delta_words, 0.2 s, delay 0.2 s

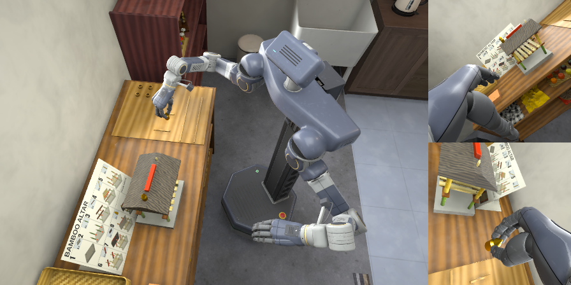R -225 1073 827, -2 100 -2, -66 -3 -75, 10, tips 15 34 124, 24 58 126, 6 59 125, -10 42 58, -22 41 52. L 192 979 255, -23 97 6, 94 24 -25, 96, tips 15 12 123, 21 -106 124, 4 -106 125, -13 -107 122, -28 -104 102. Base. Camera 1374, 0 85 53, 100 0 0

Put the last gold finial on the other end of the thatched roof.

R left 7 up 41 near 92 cw 5 close 10t500505499i500498499m500497499r500499501l500500500 L right 0
